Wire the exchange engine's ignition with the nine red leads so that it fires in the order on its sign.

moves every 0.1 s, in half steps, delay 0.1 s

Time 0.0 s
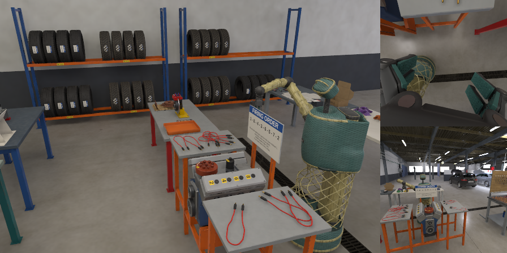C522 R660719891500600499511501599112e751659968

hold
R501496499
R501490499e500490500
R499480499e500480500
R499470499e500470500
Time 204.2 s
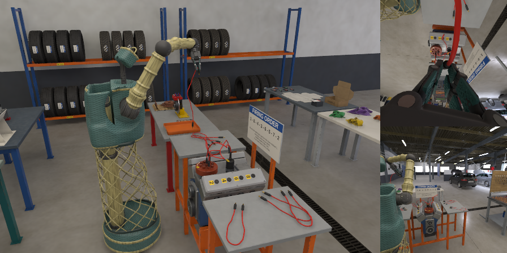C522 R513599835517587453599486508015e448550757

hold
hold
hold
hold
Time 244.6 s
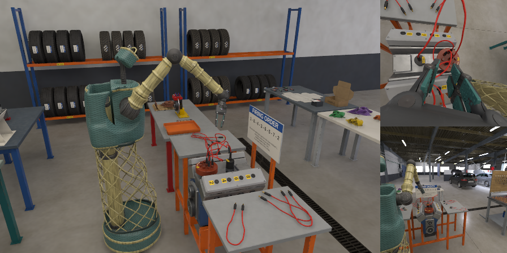C522 R550688749486587452401484500028e465563763

R499488559498452518500e494498511
R500500566498452521500e503504517
R499508571497452523500e507510521
R499510571495452521500e508510523
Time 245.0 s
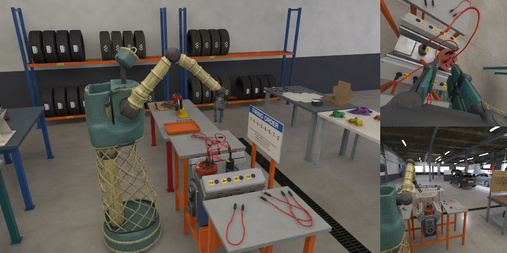C522 R550686763492585447411470466028e465563767

R499510571495454521500
R499508571497454523500
R499510571497454523500
R500512569494454523500e512516524
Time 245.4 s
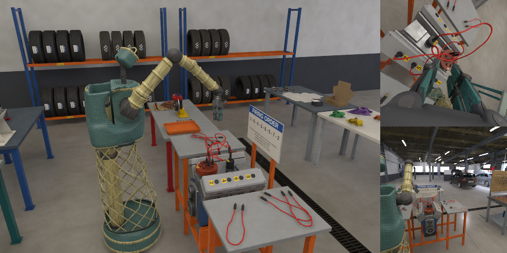C522 R550688778498582443434456439028e467566773

R499510571493454524500e514518526
R499510568493456524500e512518527
R499510571493456524500e512520530
R499510571490456524500e512522533
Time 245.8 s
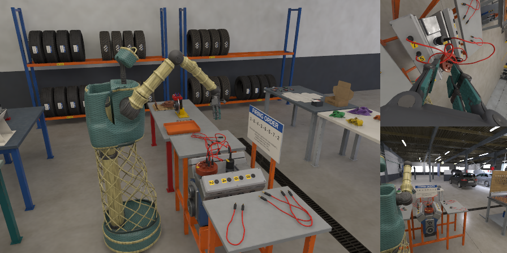C522 R550690791503579439462445426028e469569777

R498514566488456525500e515524533
R499520565490456527500
R499530559490458527500
R499538551488458525500
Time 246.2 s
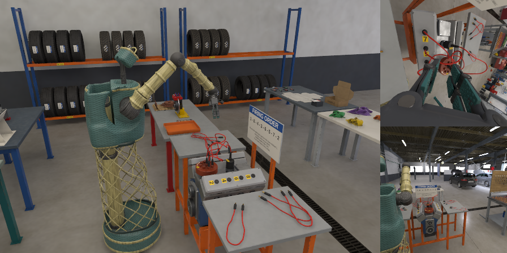C522 R550693806509576435499435424028e473574784

R499548548487458527500
R499554545485458528500e526546533
R499558542485458528500e526550530
R501558541485458528500e524550533
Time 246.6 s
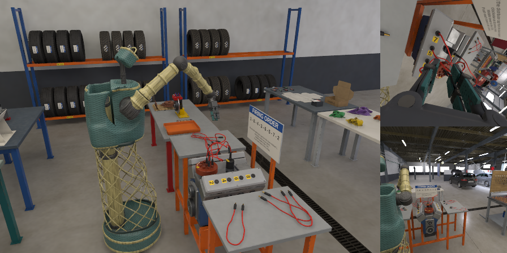C522 R550704817516571431540432439028e479586794

R499556542484460529500e521550536
R499554542483460528500e519550537
R499556542483462528500
R499556542481462529500
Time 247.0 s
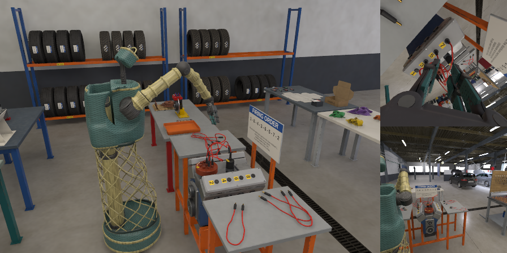C522 R551715825521567429567437460028e482594800

R499556542481462529500
R499556542481462529500e514558537
R499556542481464529500e512560536
R499556542480464531500e509562538
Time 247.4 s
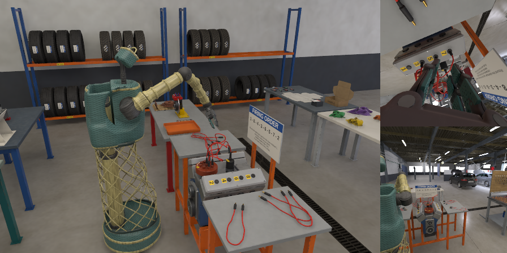C522 R551728835527561426588453494028e486610811

R499558542477464531500e506566541
R498558544477464531500e506568538
R499556540478466529500e517572517
R499556534481470527500e521576510
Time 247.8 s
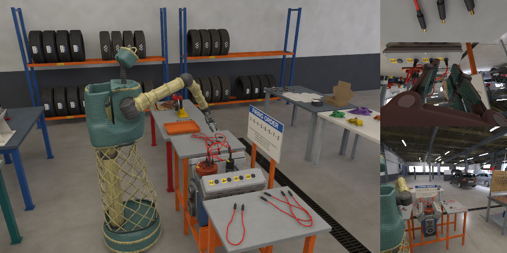C522 R551741845533556424594477524028e488625818

R501560521484476521500e511566514
R500560514486480517500e503558520
R498554510490486513500e503550514
R497544506494492508500e510544499
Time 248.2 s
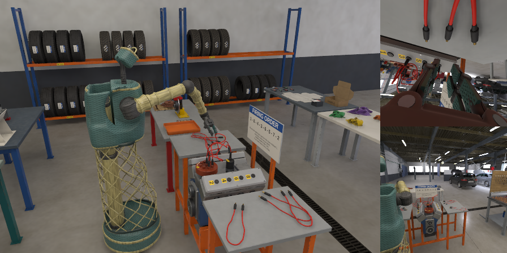C522 R551752849537553423592494540028e490636820

R500530500e514534486
R500520497499496501500e513524485
Re507510490
R499502501
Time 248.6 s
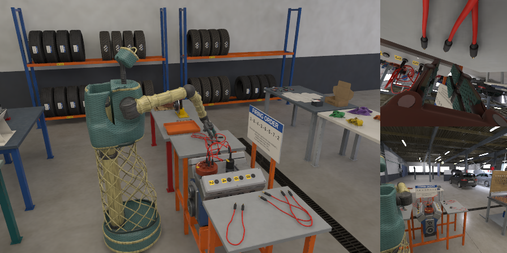C522 R551760849538552423590499544028e492644819

hold
hold
hold
hold
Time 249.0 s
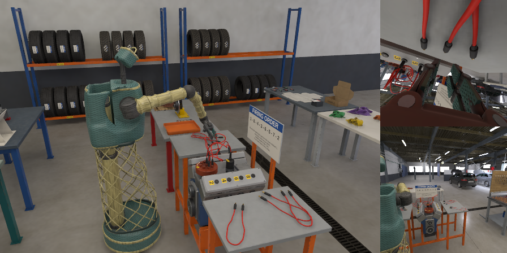C522 R551760849538552423590499544028e492644819

hold
R499508499
R499518496501498501500
R497530494
